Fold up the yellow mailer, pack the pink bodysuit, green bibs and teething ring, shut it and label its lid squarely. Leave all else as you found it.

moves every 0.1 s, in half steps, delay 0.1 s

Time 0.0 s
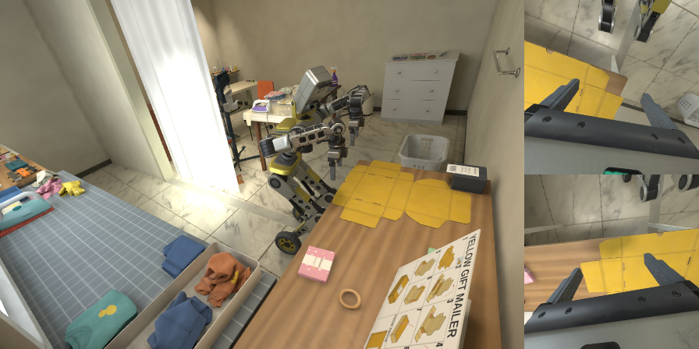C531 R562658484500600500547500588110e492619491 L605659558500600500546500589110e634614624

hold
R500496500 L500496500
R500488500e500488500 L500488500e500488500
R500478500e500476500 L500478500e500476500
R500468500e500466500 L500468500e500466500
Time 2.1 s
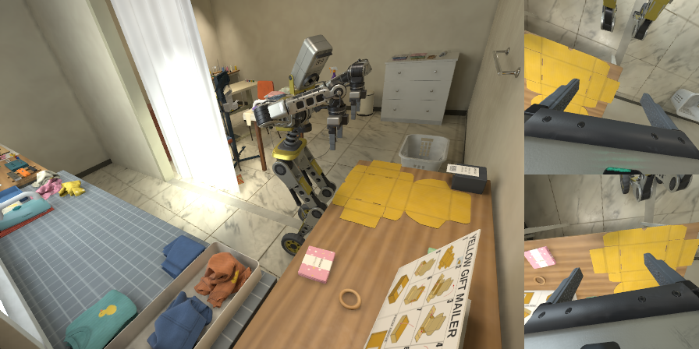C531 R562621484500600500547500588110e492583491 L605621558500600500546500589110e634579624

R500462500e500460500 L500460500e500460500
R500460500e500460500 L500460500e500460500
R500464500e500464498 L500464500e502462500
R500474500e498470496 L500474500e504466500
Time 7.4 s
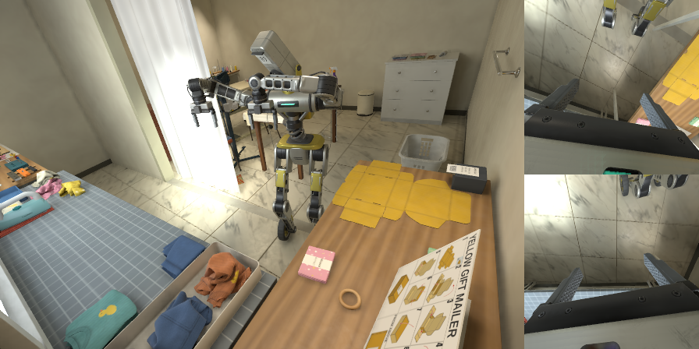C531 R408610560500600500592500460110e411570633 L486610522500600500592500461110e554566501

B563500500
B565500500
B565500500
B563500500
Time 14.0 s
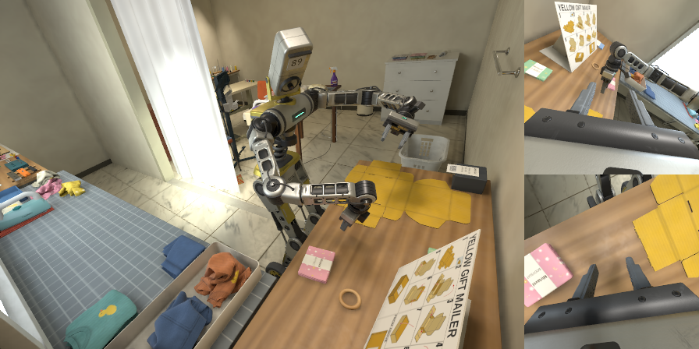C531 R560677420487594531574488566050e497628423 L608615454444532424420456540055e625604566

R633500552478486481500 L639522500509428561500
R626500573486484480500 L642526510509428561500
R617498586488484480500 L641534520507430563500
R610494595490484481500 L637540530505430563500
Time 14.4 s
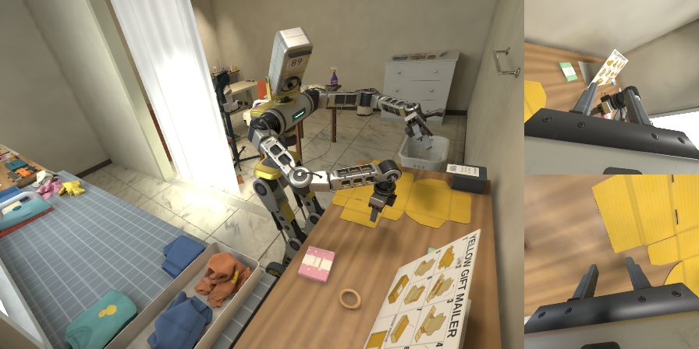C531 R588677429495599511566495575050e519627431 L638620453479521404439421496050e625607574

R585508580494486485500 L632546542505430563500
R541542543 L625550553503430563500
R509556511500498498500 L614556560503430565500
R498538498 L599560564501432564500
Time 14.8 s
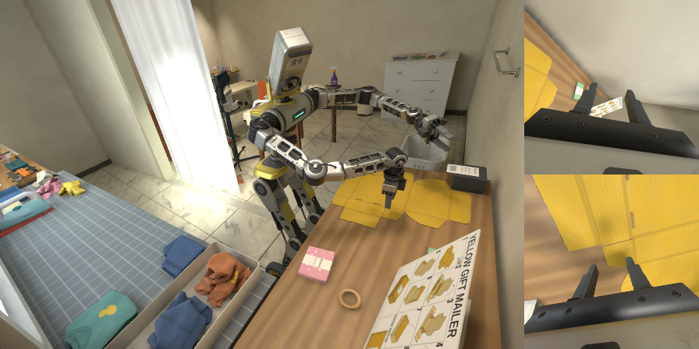C531 R606680445504600505558494581050e531628441 L666630462520523405491404474050e626604579

R500514498 L585562568501432564500
L568570572500432566500
R498502500 L551562566499438558500
L526548551501452544500
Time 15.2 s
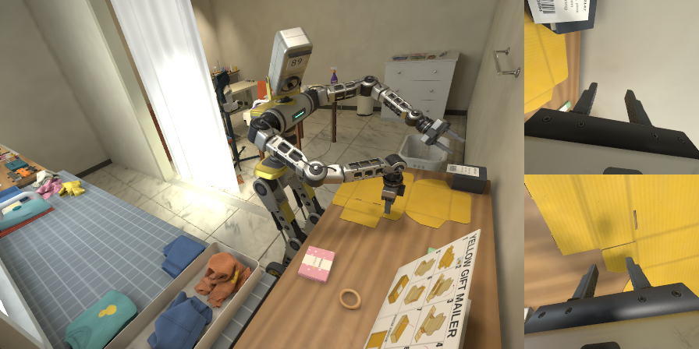C531 R606685445504600506558493581050e531630443 L685643477549541423548414485050e625590576

L510536537502466534500
L504532531500470530500e493476477
Re499494494 L504532531500470530500e495490487
L498536534500468532500e499496494
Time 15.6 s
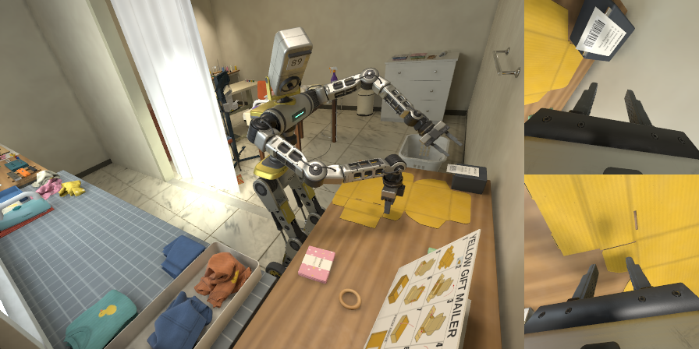C531 R605685445504600506558493581050e531630442 L689651486556556439572431504050e624582570

L490538535500466536500e500498498
L484540536502464538500e501506506
L479544542503460543500e506522519
L461556554504450553500e510540535
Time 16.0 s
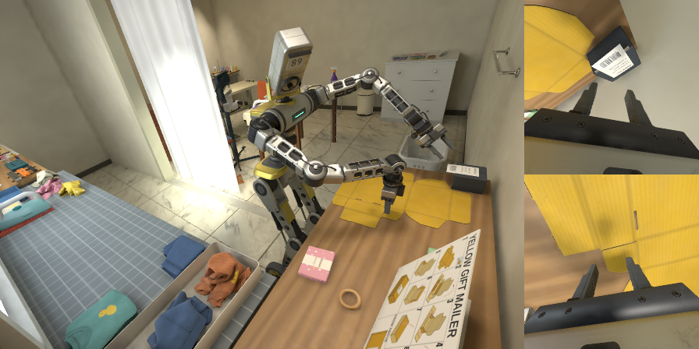C531 R605685445504600506558493581050e531629442 L688659494554570453584451523050e624582570

L440560564509440563500e511558542
L420556567512438570500e508554535
L406546566516438570500e504534519
L392532560522440571500e502518504
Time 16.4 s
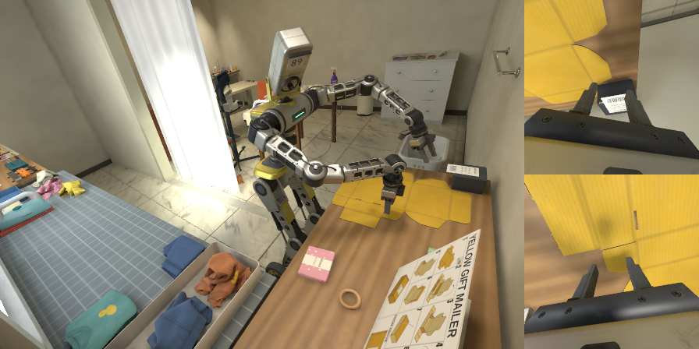C531 R605685445504600506558493581050e531629442 L676671506532592476581486557050e626592577

L395528550523448563500e500512498
L438546529514470536500e501522490
L481558510e502530486
L498542500e501522488
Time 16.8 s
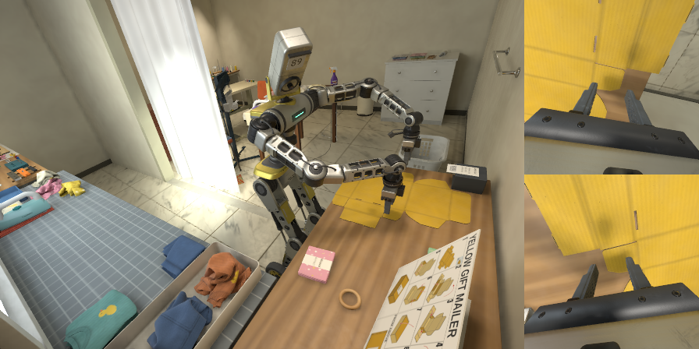C531 R605685445504600506558493581050e531629442 L656679517497600494558507581050e626596578

L500518498500500500500e501506492
Le500500496
hold
hold
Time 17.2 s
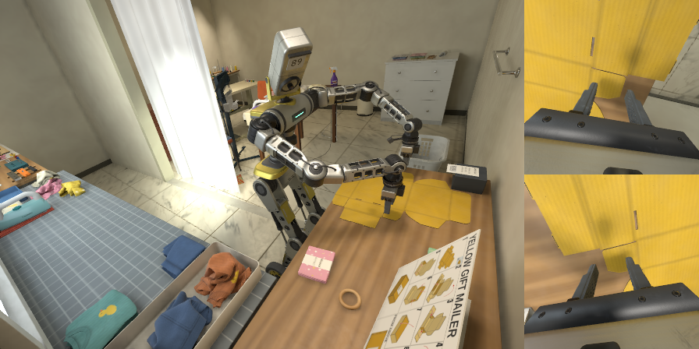C531 R605685445504600506558493581050e531629442 L656685517496600495558507581050e626598576

hold
R502526504 L500526502
R503552508 L500552504
R503552506 L500552504
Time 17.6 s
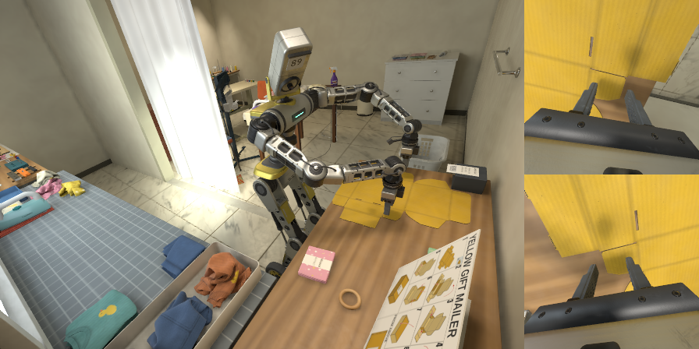C531 R605689445504600506558493581050e531630442 L656689517496600495558507581050e626600575

R502534502 L500534500
R498520500 L500520500
R500514502 L500512500
R500506500 L500506500
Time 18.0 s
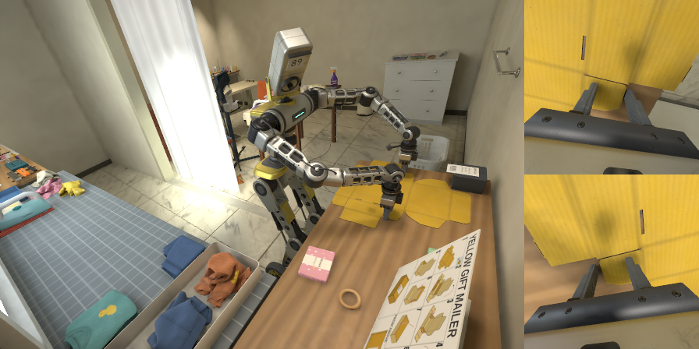C531 R606695446504600506558493581050e532633445 L656695517496600495558507582050e626605574

hold
hold
R505504507 L495502493
R507504509 L492502485
R502502500 L487502476
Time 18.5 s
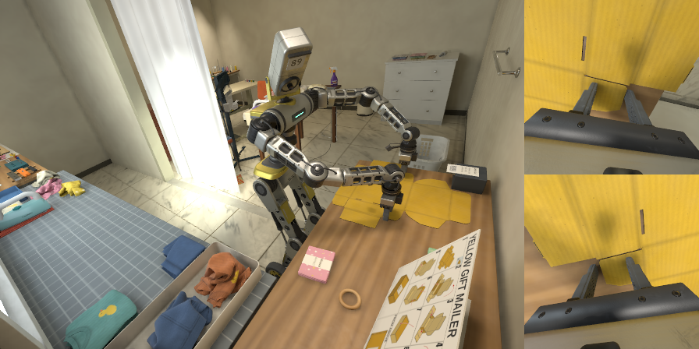C531 R606696446503600505558494581050e532633446 L655696517496600495558506581050e626605573

R491502487 L483500472
R479502471 L473500459
R472502463 L465500452
R474502465 L465500454e498498470
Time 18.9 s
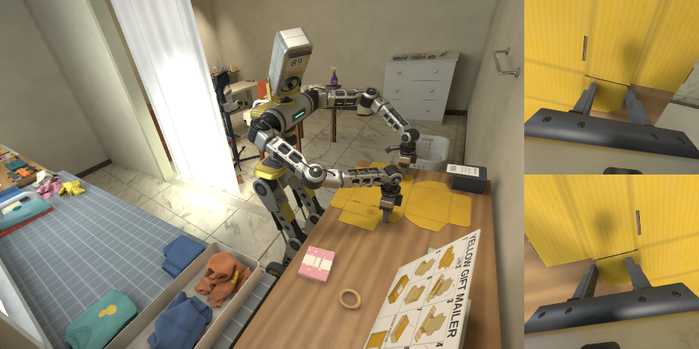C531 R603696442503600505558494581050e530633444 L652696511497600496557505582051e625605570

R481502474 L472500463e497494475
R489502487 L483500474
hold
R502502502
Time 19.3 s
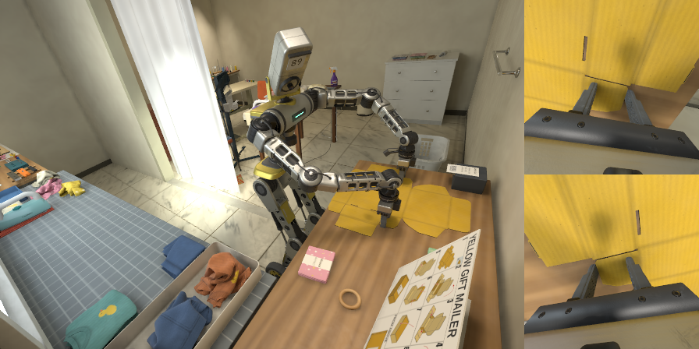C531 R599696437504600505558494581050e526633440 L648696506497600496558505582051e625604565

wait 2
R502502504
R504502504500500500500
R503492506493500505500 L493492491506500497500
R505480509482500512500 L493478489518500488500
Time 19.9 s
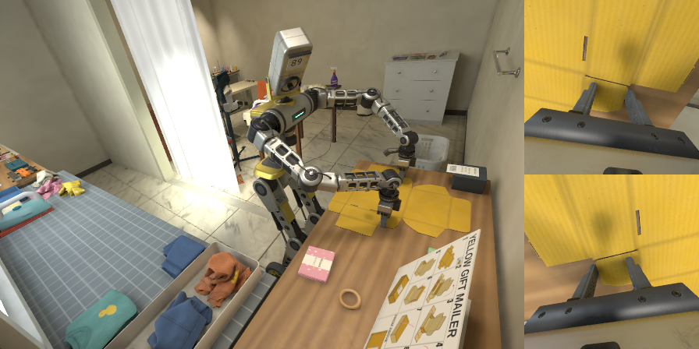C531 R599696437502600504558496581050e526633440 L648696506497600496557505582050e625604565

R510466515474498519500 L490464485526502481500
R512460518472498519500 L488460482526502481500e489482452
R504472504496500502500e507484495 L498474498502500496500
R489494487526500483500 L510494515476500517500
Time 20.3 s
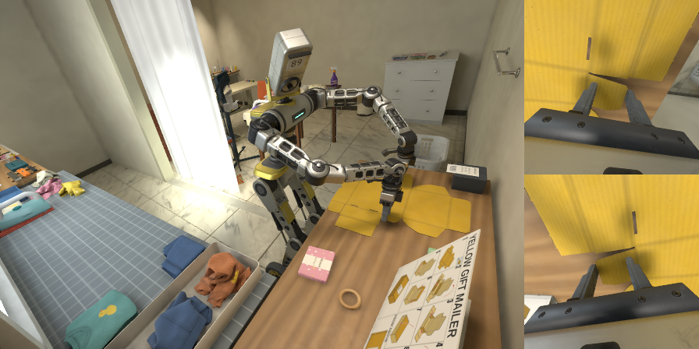C531 R600689438490598485557518580051e533629444 L647689504510598514557482580051e623600556

R486514480542500471500 L514516520458500531500
R491528489546500467500 L507530511454500533500
R502524500535500474500 L502524498465500524500
R507514509522500484500 L495514491478500514500
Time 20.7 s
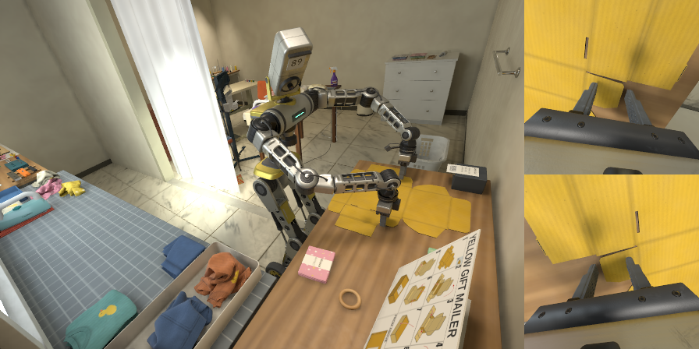C531 R598692435510598515557482580050e522633437 L649693507489598486557518580050e625605571

R511504513511500491500 L491504487487500509500
R509498513507500495500 L491498489491500505500
R509480511511500491500 L493480489487500509500
R511462513520500484500 L490464485480500514500
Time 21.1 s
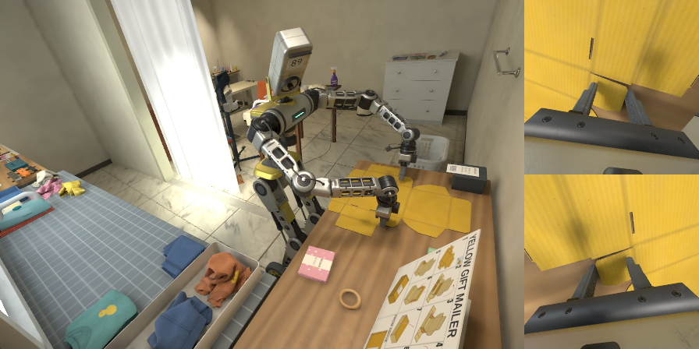C531 R599693437516596523556472578051e520635436 L648693506484596477556528578051e625609574

R516450522528498481500 L482452478474500519500
R520448533531498479500 L477448471471502521500
R526456537520500486500 L474454465482500514500
R531464544 L467464456493500505500
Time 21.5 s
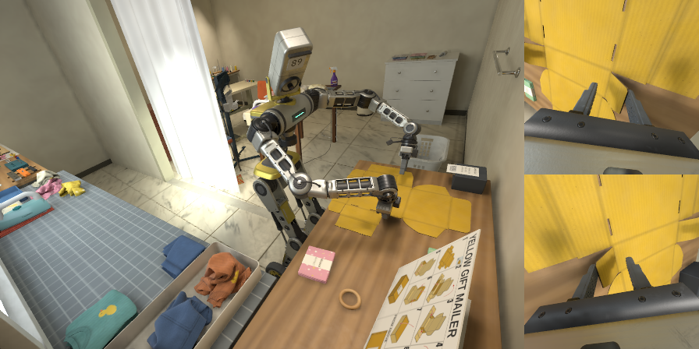C531 R602683441528587540550451571050e517636435 L645683501472587460551548571050e625609580

R535474548 L464476449e503482474
R534488550 L466488450
R536502551 L466502450
R537514549 L463514451
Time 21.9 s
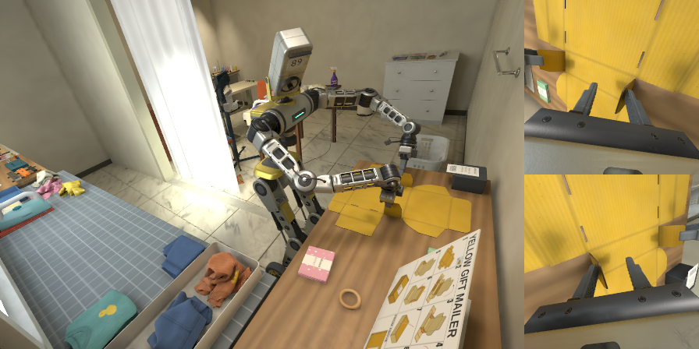C531 R610678451529587541550450571050e522635438 L638679491471587459550550571050e625607576

R531526544 L469526456
R526536537 L474534463
R519540528 L479538471
R514538520 L486540482
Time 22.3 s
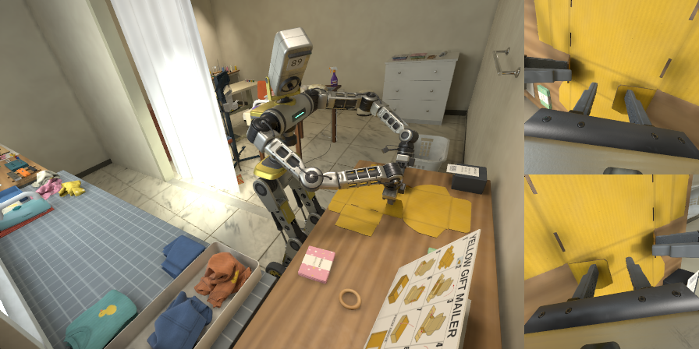C531 R616685460529587541550450571050e528636444 L631684482471587459550550571050e624610568

R507530511 L493532489
R503522506 L497522494
R502514502 L498510498
R498502498 L502500502
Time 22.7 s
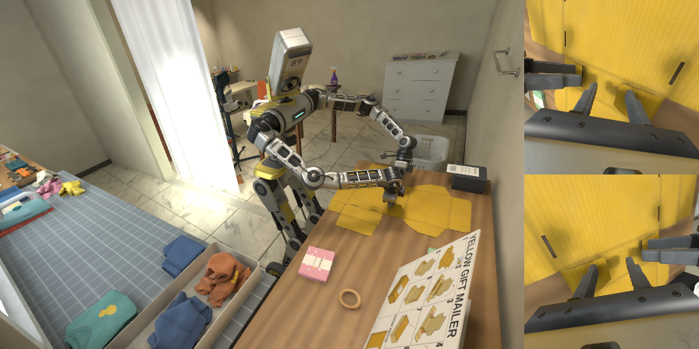C531 R618689462529587541550450571050e530638448 L630690480472587459550549571050e623614564

R483464476498500504500e483486470 L517464524502500500500e509470523
R465424452493500505500e472470448 L535424548506500497500e515440544
R453406434483500510500 L545406566518500488500
R445420433476500517500 L544420574526500483500
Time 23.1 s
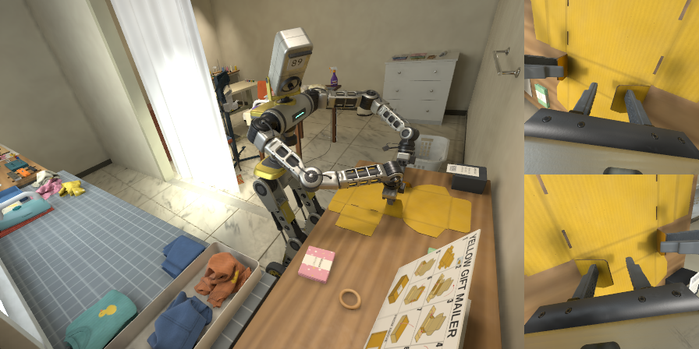C531 R613679456527589537551454573050e527635442 L635679486474589462551546572050e625608569

R427458451476500519500 L522458585526500483500
R408492477480500516500 L493494596522500484500
R398514498482500514500 L469514597518500488500
R400522510484500512500 L457520590515500490500e492478566
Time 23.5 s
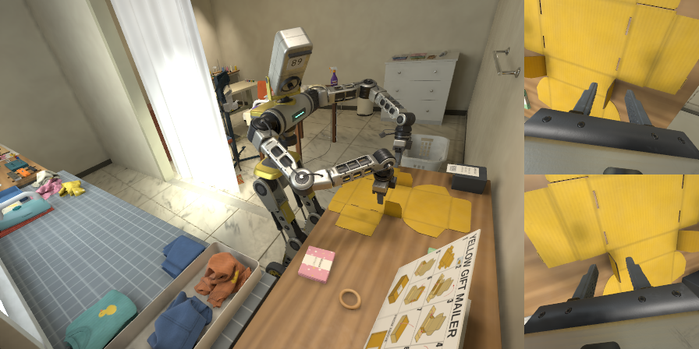C531 R596672447516596521556474579050e518630433 L637672505485597479556526579050e626597580

R406530525487500511500 L447530578513500491500
R411536540491498509500 L436534569511500493500
R414538546493498507500e442518493 L428538566511500495500
R416540549493500507500e446516496 L426538566509502495500
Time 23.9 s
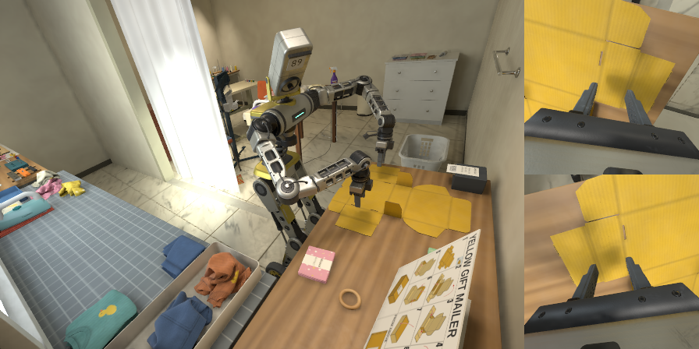C531 R576679454509599512557485581050e504636428 L625679522491599487557515581050e624594593

R416540549491500507500e450516498 L426538564509502495500e490520537
R420538545491500507500 L431536560509500495500e492530535
R448524530 L455524539506500497500
R476510513 L482510516
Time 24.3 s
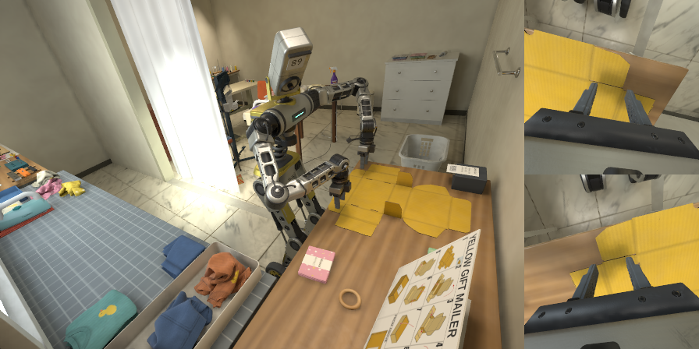C531 R559687463505600506558493581050e493639428 L609686535495600494558508581050e622598601

L496504504502500500500
hold
hold
hold
R502526502 L500526498
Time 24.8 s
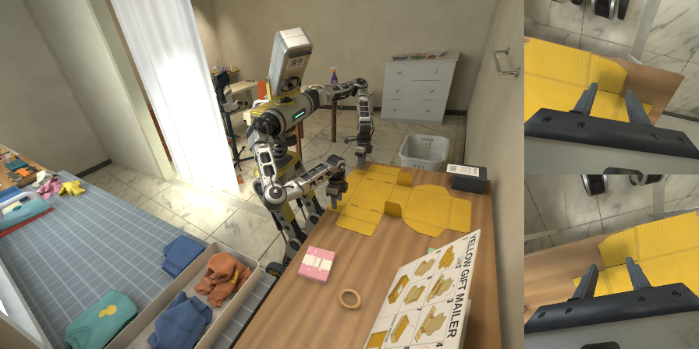C531 R557687464504600506558493581050e491640428 L608687536496600495558507581050e622599602

R504548502 L500548496
R502546504 L498546496
R504528504 L498528496
R503514506 L495514493
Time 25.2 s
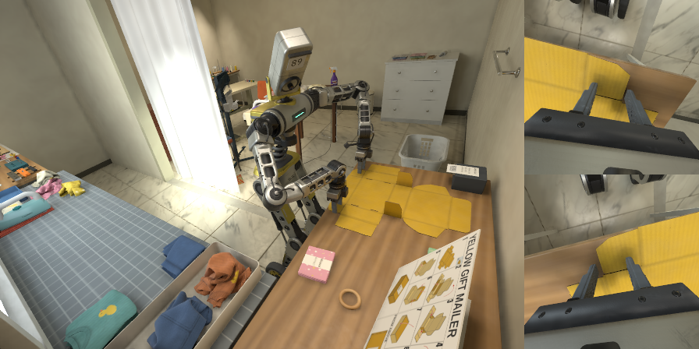C531 R558694465504600506558493581050e491642430 L608694535496600495558507581050e623602599

R507504509498500502500 L493502491500500498500
R509494511491500507500 L491492489509500495500
R507480511482500512500 L495480491518500488500
R510466515474500517500e577490513 L489464487524502481500
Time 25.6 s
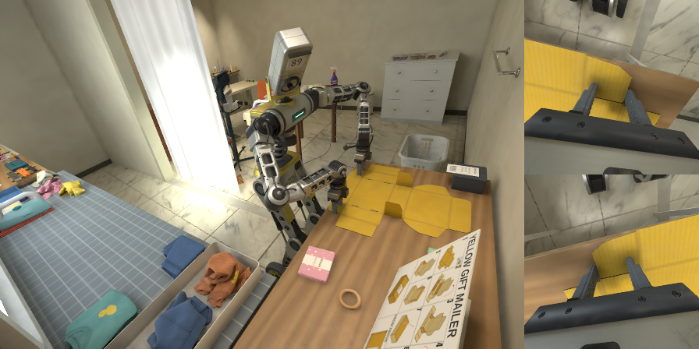C531 R558695465501600502558498581051e494643431 L608695534498600498558502582051e624603595

R512460518474500519500e583484516 L488458484527502479500e512476417
R502472502498500504500e517484496 L498472498504500496500
R490494485526500483500e433488470 L512494516476500519500
R486516482542500469500 L514516522458500531500
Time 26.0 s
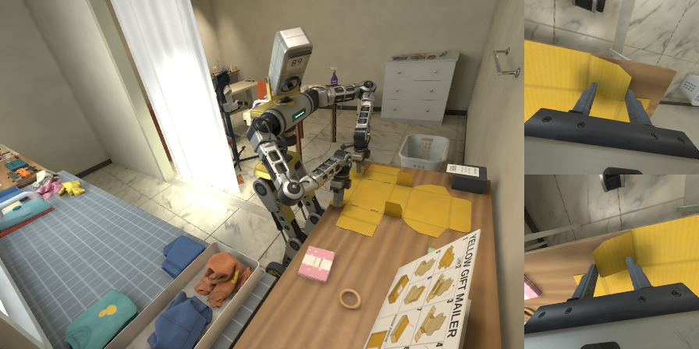C531 R559689467491599488558515580050e505640432 L607689533509599513557484580050e626599585

R493526491544500465500 L505528511454500533500
R502524500535500474500 L498524498463500524500
R507512507522500484500 L495512489476500515500
R511504511511500491500 L493504487489500509500
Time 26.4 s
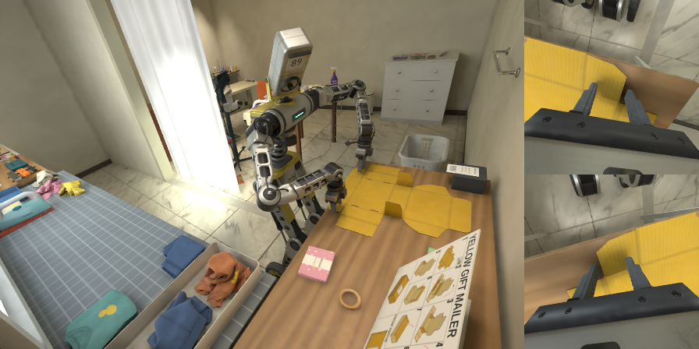C531 R557693464512598517557479580050e484640428 L608693536488598483557521580050e620602607

R509498511507500495500 L493498487493500505500
R507482511511500491500 L493482489487500507500
R508464515520500484500 L489464487478500514500
R513452524529498479500 L482450480474502519500
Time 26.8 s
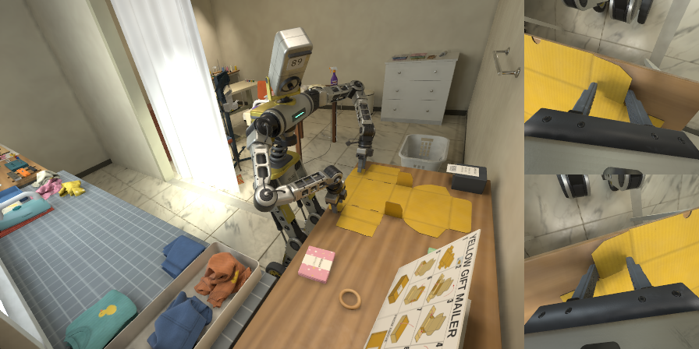C531 R559692466517596524556471578051e482640428 L608692534483595476555530578051e618603609

R521448531531498479500 L477446471471502521500
R528454535520500486500 L474454463480500514500
R531462544 L469464456e512490479
R535476548 L465476452e523488458
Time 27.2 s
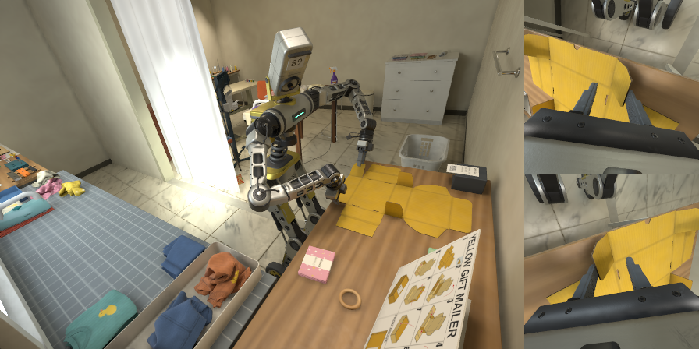C531 R563682471529587540550450571050e478639427 L604682529472587460550549571050e615602615

R535488548 L465488452
R534502550 L463502451
R536514551 L463512451
R533526544 L467526454
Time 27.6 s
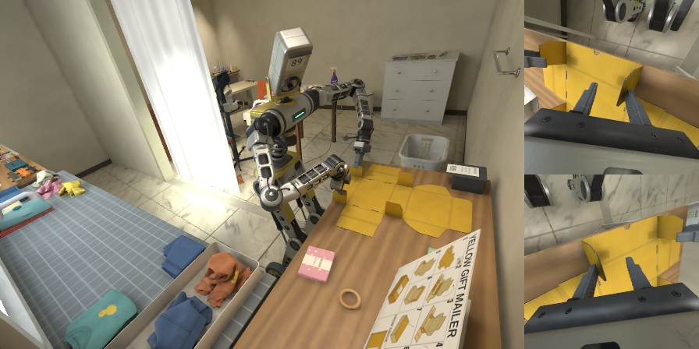C531 R570679482529587541550450571050e489643430 L596679518471587459550550571050e620601605

R526534537 L474536461
R519540528 L481538474
R514540520 L486538482
R507530511 L491532489
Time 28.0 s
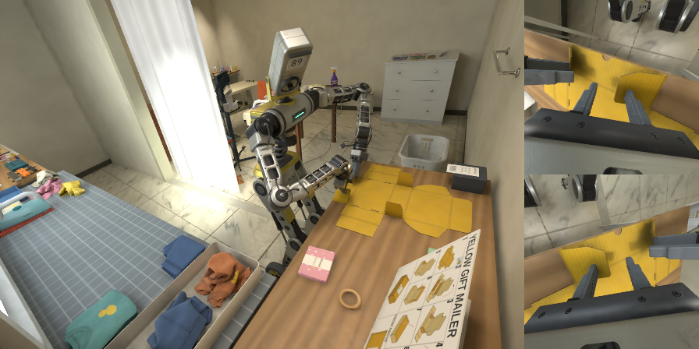C531 R576686490529587541550450571050e496648435 L590686510471587459550550571050e624605594

R503522506 L496522496
L498510498
R498502498 L502502502
R485464476498500504500 L517464524504500500500e496472534
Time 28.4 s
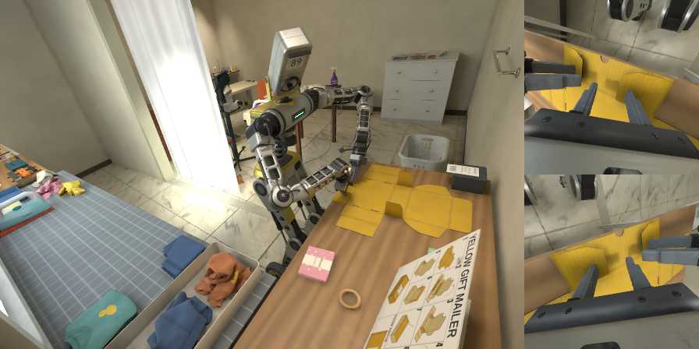C531 R577690491529587540550450571050e497649437 L589690509472587459551550571050e624607591

R465424452493500507500 L537424549509500495500e488450565
R453408436484500512500e487470472 L545408564516500488500e482440570
R450422428476500517500e497438455 L550420570524500483500
R456456412476500517500 L568456572524502483500
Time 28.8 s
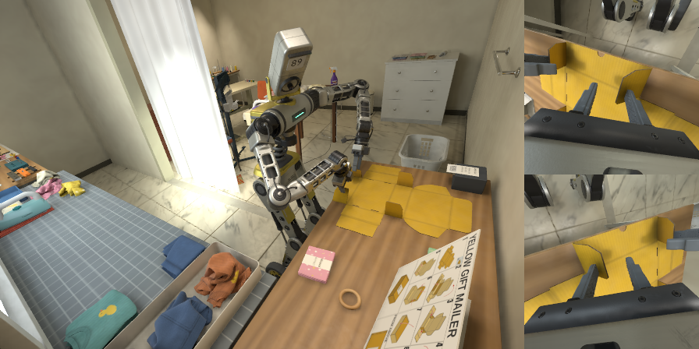C531 R571677483525590535552457574050e495644432 L595677517475590465552543574050e622599601

R462490395478500516500 L584492570522502486500
R470514394482500514500 L592514561520500488500
R484524395482500512500 L593524549518500488500
R500538399485500510500 L595538535516500488500
